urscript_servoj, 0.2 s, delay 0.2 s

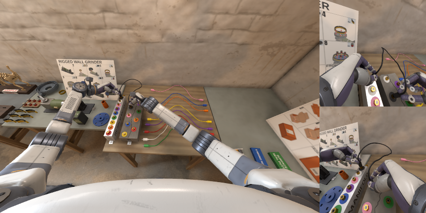R joints 37 -1 -55 76 14 -41 79, 595 199 106, 5 75 -66, 100 -4 3, 0, tips 16 36 124, 17 54 126, 6 44 68, -10 40 59, -21 39 54. L joints 38 36 -21 58 95 -60 -2, 671 290 127, -5 -79 -61, -100 4 3, 0, tips 15 -37 125, 16 -54 126, 7 -44 68, -10 -40 60, -21 -39 54. Torso joints 810. Base. Head 0 52. Camera 125 0 655, 62 0 -78, 0 -100 0
servoj([0.6529, -0.0141, -0.9620, 1.3299, 0.2382, -0.7235, 1.3846]) # right
rq_move(255) # right
set_thumb([0.016, 0.036, 0.124]) # right
set_index([0.017, 0.054, 0.126]) # right
set_middle([0.006, 0.044, 0.068]) # right
set_ring([-0.010, 0.040, 0.059]) # right
set_little([-0.021, 0.039, 0.054]) # right
servoj([0.6718, 0.6357, -0.3619, 1.0132, 1.6522, -1.0427, -0.0351]) # left
rq_move(255) # left
set_thumb([0.015, -0.037, 0.125]) # left
set_index([0.016, -0.054, 0.126]) # left
set_middle([0.007, -0.044, 0.068]) # left
set_ring([-0.010, -0.040, 0.060]) # left
set_little([-0.021, -0.039, 0.054]) # left
set_torso([0.810])
set_base([0.000, 0.000, 0.0000])
set_head([0.0001, 0.9006])

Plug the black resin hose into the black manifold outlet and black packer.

servoj([0.6462, -0.0233, -0.9649, 1.2823, 0.2369, -0.6834, 1.3755]) # right
set_thumb([0.016, 0.046, 0.121]) # right
set_index([0.018, 0.043, 0.122]) # right
set_middle([0.007, 0.044, 0.064]) # right
set_ring([-0.010, 0.041, 0.057]) # right
set_little([-0.021, 0.040, 0.051]) # right
servoj([0.6799, 0.6224, -0.3571, 0.9630, 1.6604, -1.0504, -0.0774]) # left
rq_move(254) # left
set_thumb([0.016, -0.050, 0.120]) # left
set_index([0.018, -0.040, 0.121]) # left
set_middle([0.007, -0.044, 0.064]) # left
set_ring([-0.010, -0.041, 0.057]) # left
set_little([-0.021, -0.041, 0.051]) # left
set_base([0.000, 0.000, -0.0001])
set_head([-0.0021, 0.9005])
